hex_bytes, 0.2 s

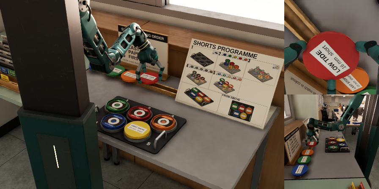R 8 882 1579, 0 100 1, -97 0 24, 99, tips 0 -59 152, 49 28 152, -50 29 152. Base. Camera 954, -1 53 85, 100 2 0

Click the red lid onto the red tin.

A267D87C08008008006F2800800800800800800800800800800800800
